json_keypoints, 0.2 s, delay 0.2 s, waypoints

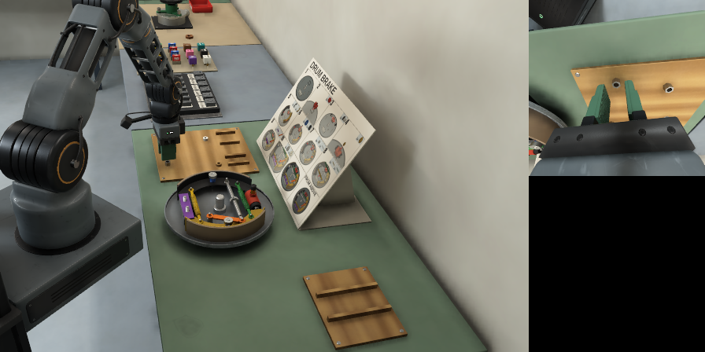R 490 123 41, 0 0 -100, 57 82 0, 27. Base. Camera -394 -749 807, 70 44 -56, 57 -82 7
{"arm": {"points": [490.1, 123.5, 161.4, 476.8, 104.0, 41.5, 503.2, 142.4, 41.4]}, "base": [0.0, 0.0, 0.000]}

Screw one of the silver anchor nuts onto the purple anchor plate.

{"arm": {"points": [489.9, 123.3, 155.4, 476.8, 104.0, 35.4, 503.2, 142.4, 35.4]}}
